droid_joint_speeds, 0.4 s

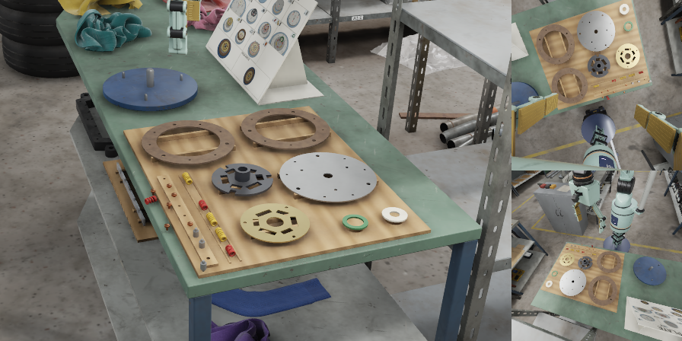R joints -26 21 105 0 54 11, 642 293 341, -1 -1 -100, 25 -97 0, 176. Torso joints 164. Base. Camera 1235 -1117 919, -26 83 -50, 95 32 4

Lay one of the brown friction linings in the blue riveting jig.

[-0.05, 0.16, -0.27, -0.01, 0.10, -0.58, 0.00, 0.000, 0.000, 0.000, 0.000]
